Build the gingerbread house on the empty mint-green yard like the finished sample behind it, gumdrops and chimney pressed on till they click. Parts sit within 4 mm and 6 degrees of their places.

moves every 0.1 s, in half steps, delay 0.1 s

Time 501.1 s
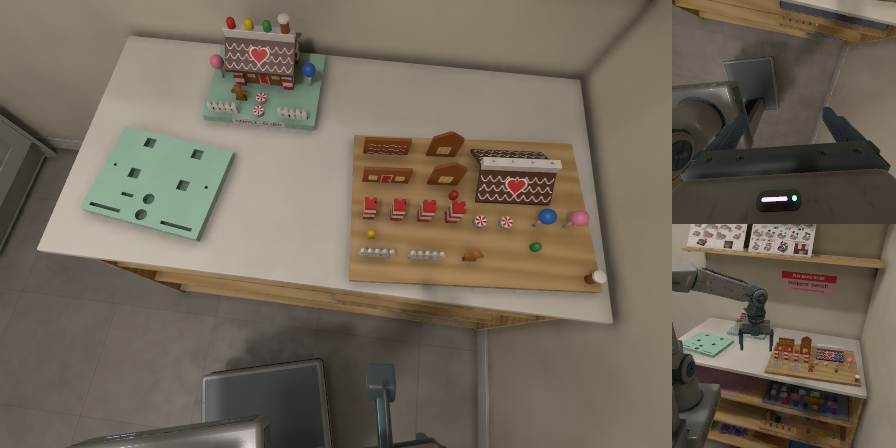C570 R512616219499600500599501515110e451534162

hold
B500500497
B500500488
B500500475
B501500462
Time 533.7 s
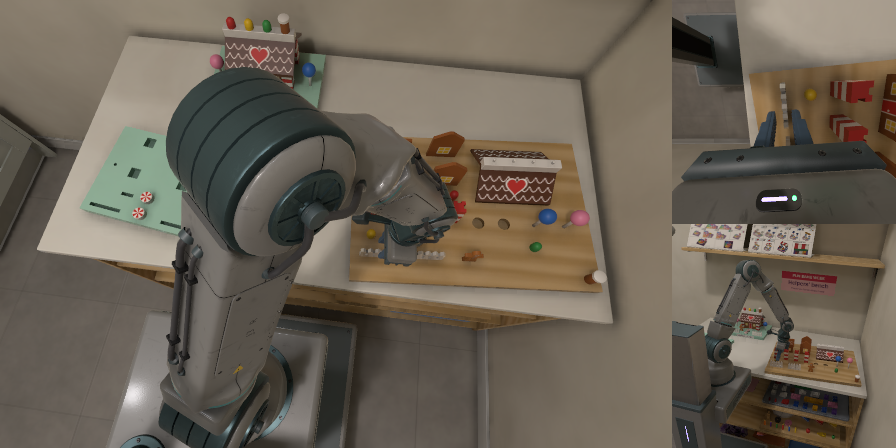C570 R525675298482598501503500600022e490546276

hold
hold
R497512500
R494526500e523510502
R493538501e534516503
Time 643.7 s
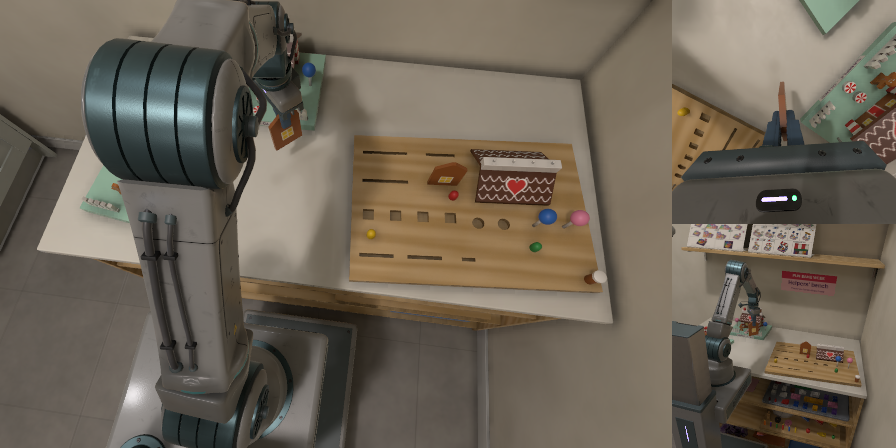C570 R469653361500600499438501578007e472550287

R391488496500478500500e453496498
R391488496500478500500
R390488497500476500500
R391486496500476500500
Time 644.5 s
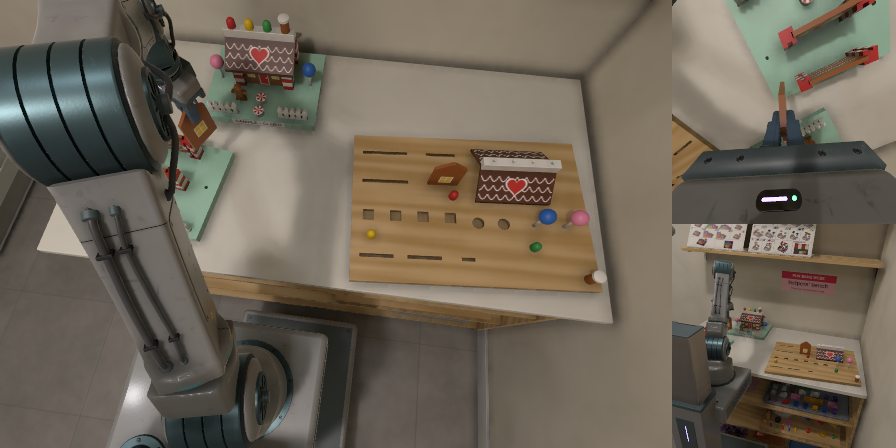C570 R422648360500600500415500553007e454550288

R391488496500478500500
R390490497500478500500
R391492496500478500500
R395498495500478500500
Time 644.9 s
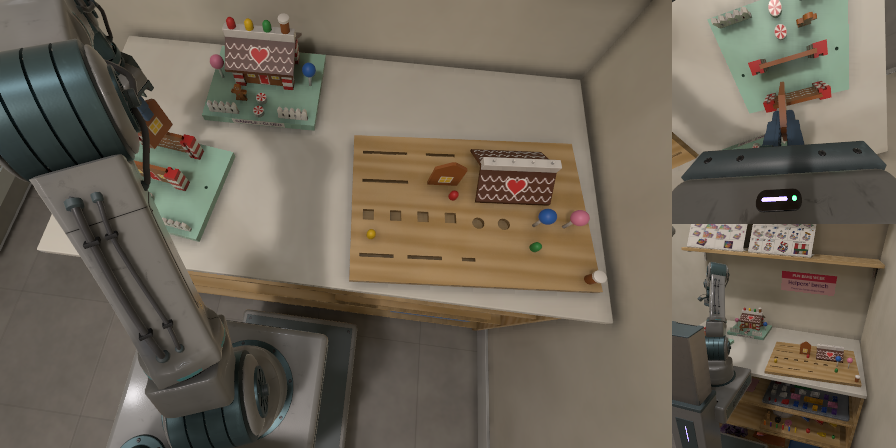C570 R399646359501600500408501538007e445554291

R404504496501480502500
R426512497501484502500
R449518499500488500500
R474518501
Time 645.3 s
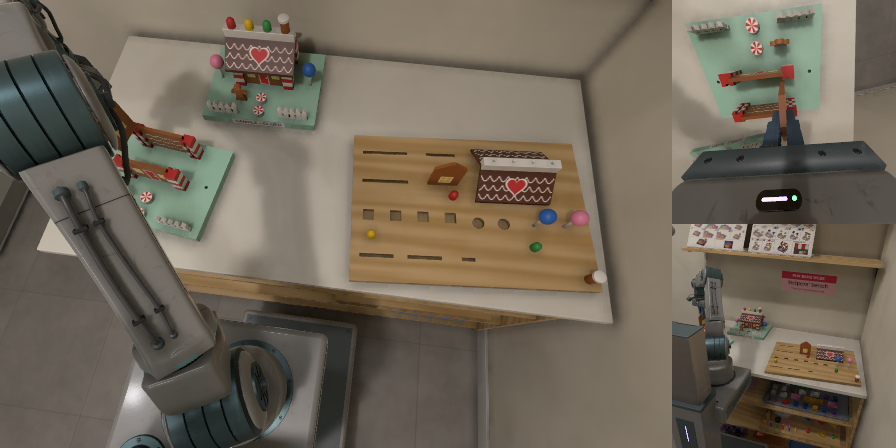C570 R380647358501600500403501525007e435561295

R492514499
R502508499
hold
hold
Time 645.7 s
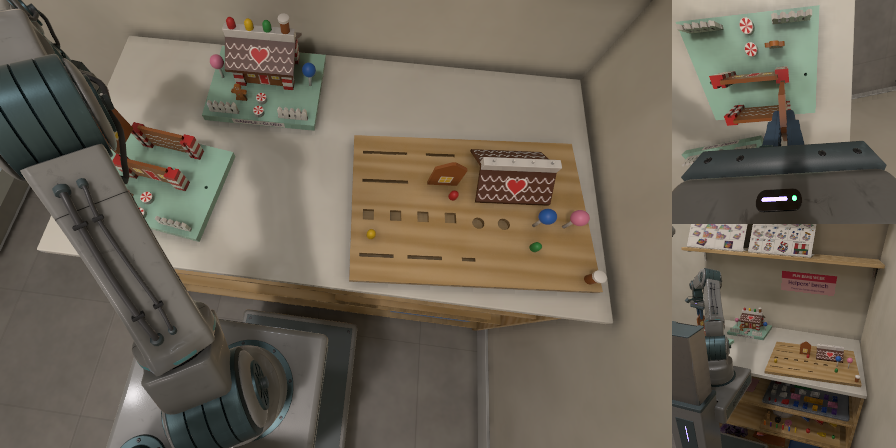C570 R378650358501600500403501524007e433564297

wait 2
R500506500
R500510500
R501514502
R501518502
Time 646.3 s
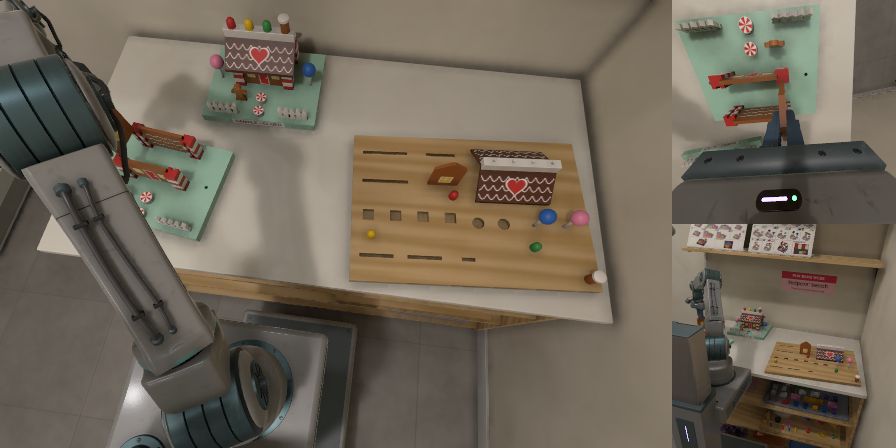C570 R378651358501600500403501524007e433564297

R502528499
R500538500e490510503
R500546500
R500550500
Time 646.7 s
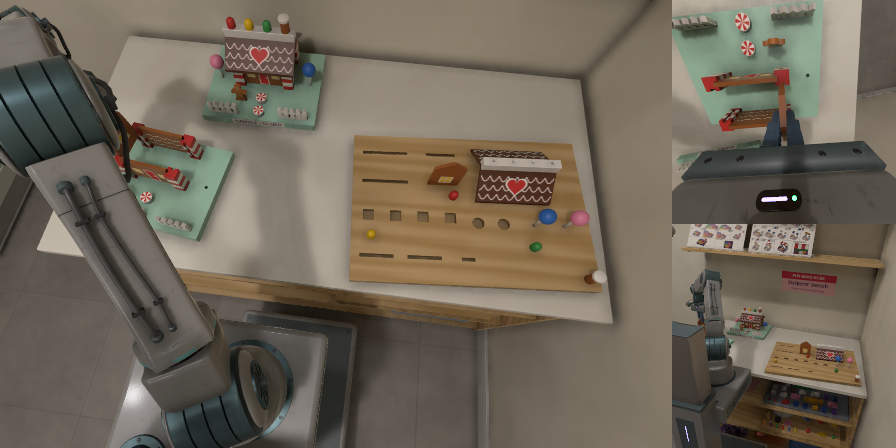C570 R378657359501600500403501524007e432566298

R502548499
R500540500
R500526500
R500512500
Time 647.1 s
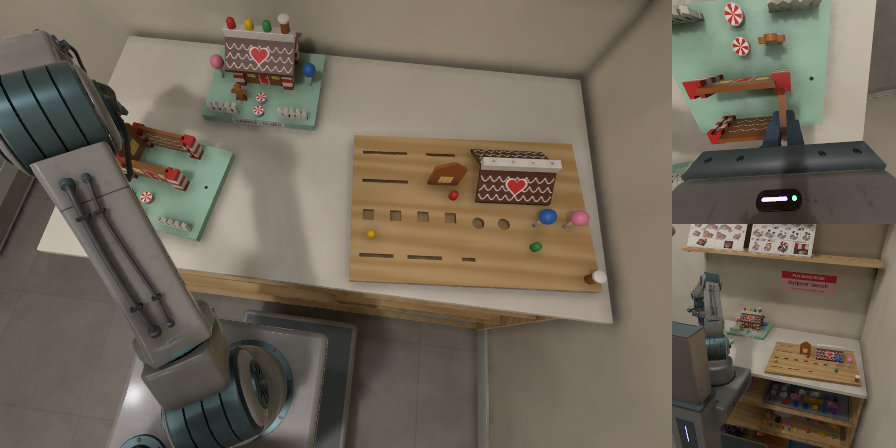C570 R378667359501600500403501524007e430570300

hold
hold
R500502500500500500515
hold
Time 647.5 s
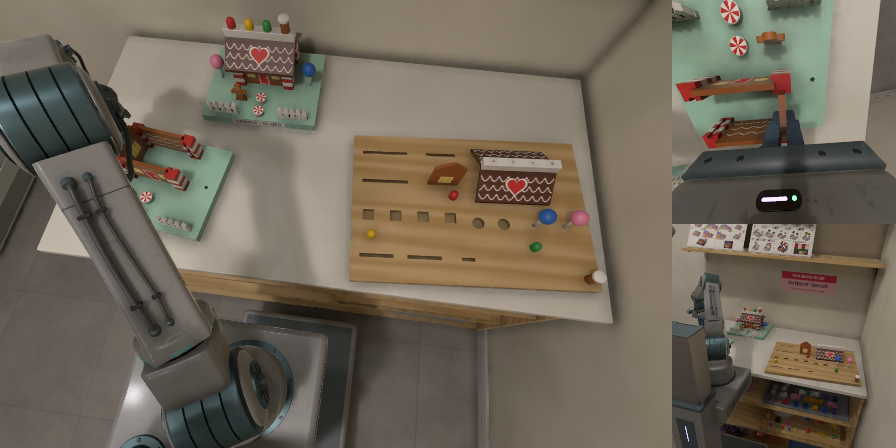C570 R378669359501600500403501524007e430570301

hold
hold
hold
hold
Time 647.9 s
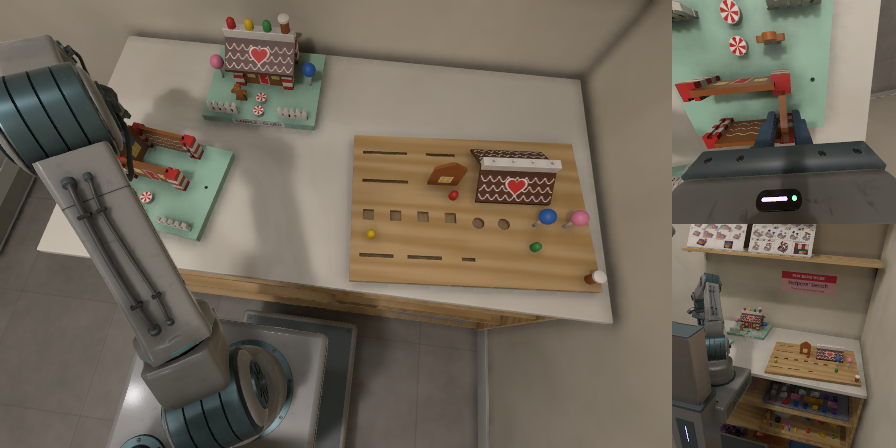C570 R378669359501600500403501524022e430570301

hold
R500498500
R500490500
R500480500
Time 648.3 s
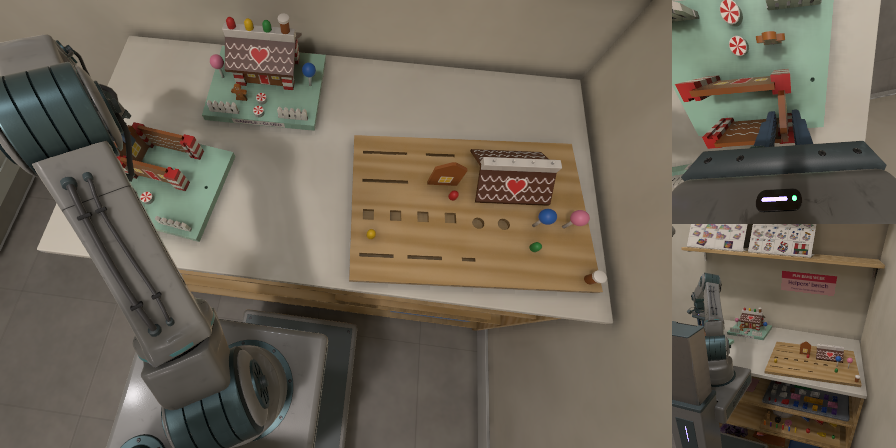C570 R378669359501600500403501524022e430570301

R500466500
R503454500
R507438499500502500500
R519428497500504500500
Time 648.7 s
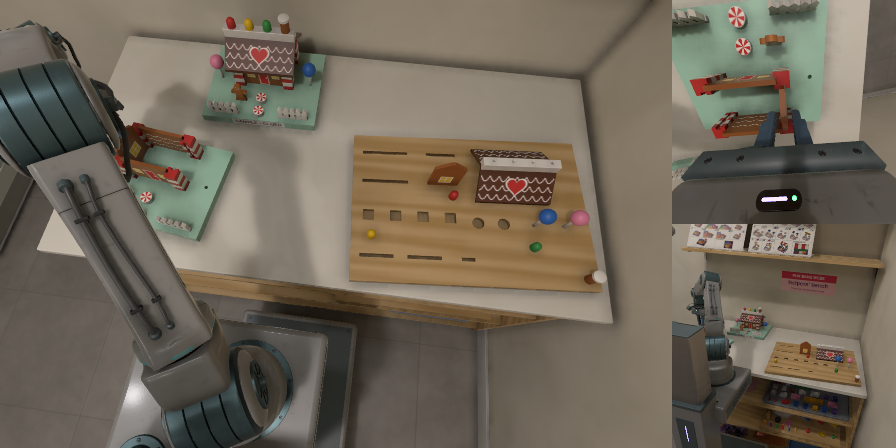C570 R378661359501600500403501524022e431568299

R547432496500510500500
R577446494500516500500
R597472493500520500500
R604492492500520500500
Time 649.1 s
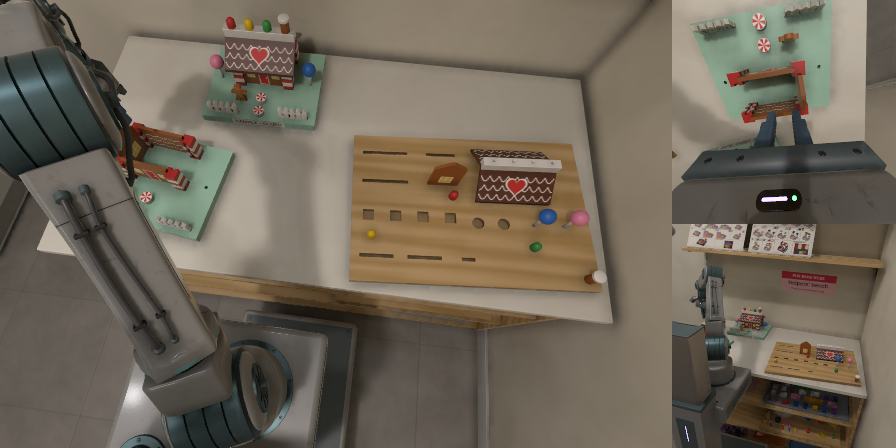C570 R390648358501600501406500533022e438559294

R607504492500522500500
R608506494498522501500
R608506491497522500500
R608506491499522498500
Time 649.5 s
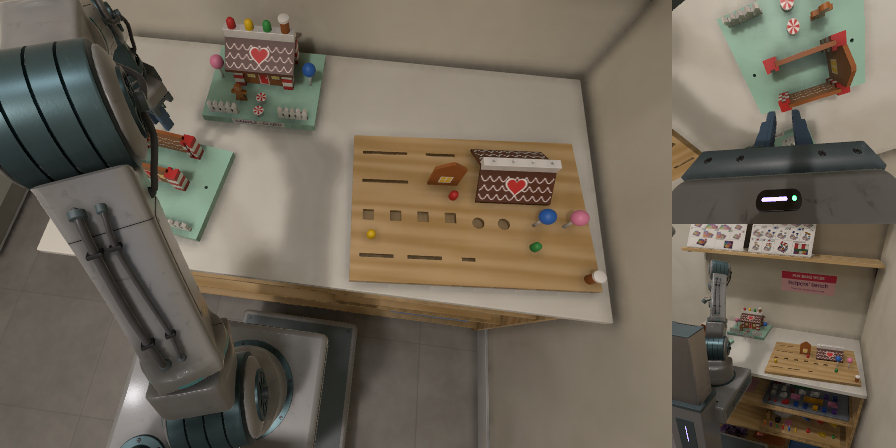C570 R413648356500600500412500547022e449551288

R607506492500522500500e533478477
R607506492500522500500
R607508492500522500500
R607508492500522500500
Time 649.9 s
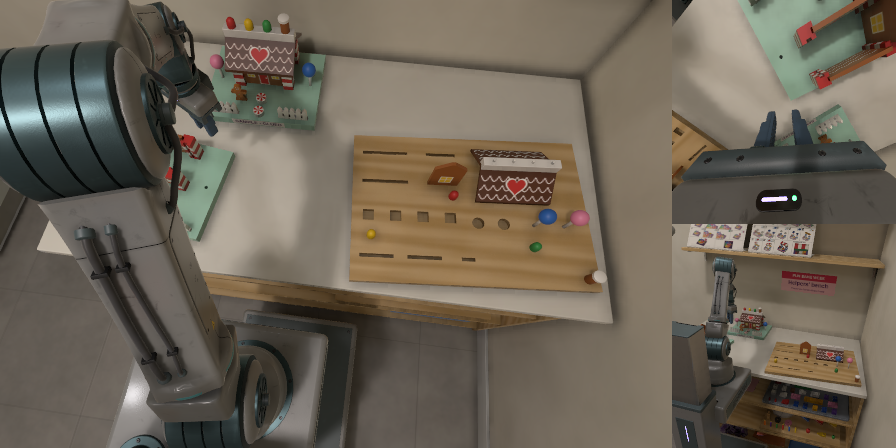C570 R436650354500600500421500561022e457546284

R608506491499522498500
R608504494499522498500
R607506492500522500500
R607506492500522500500
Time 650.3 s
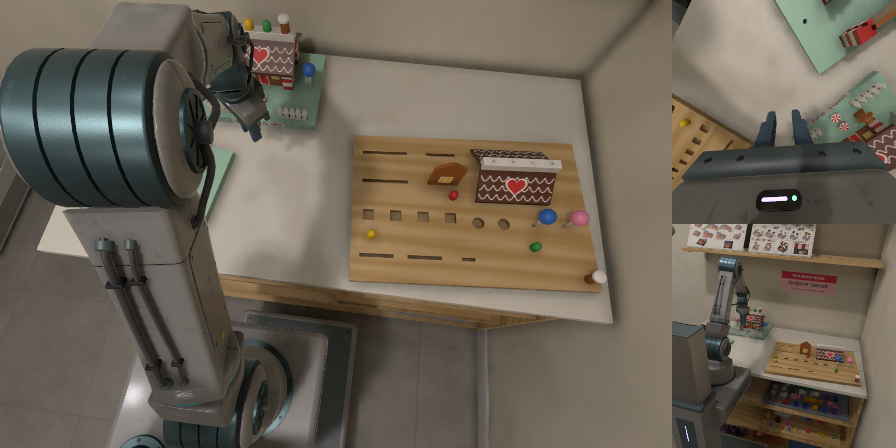C570 R459651352500600500432500574022e465544281

R608506491500522500500
R607508492500522500500
R607508492499522498500
R607506492499522498500
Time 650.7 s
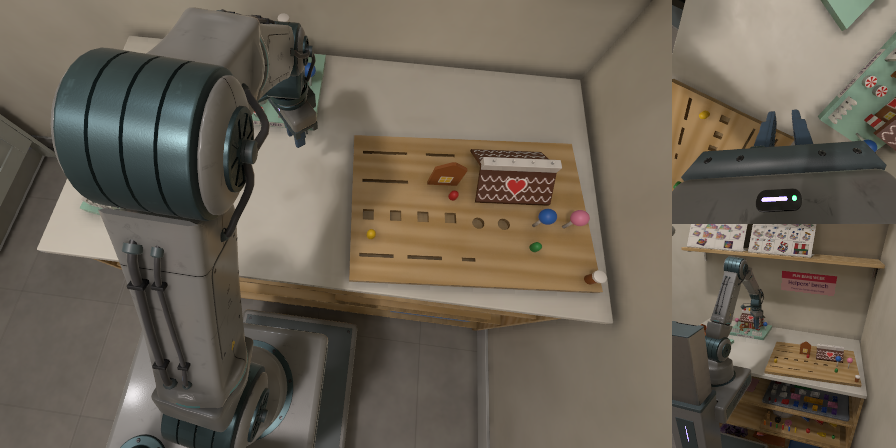C570 R482653351500600500445500584022e474544279

R607506492502522499500
R607506492502522499500
R607506492500522500500e532514509
R607508492500522500500
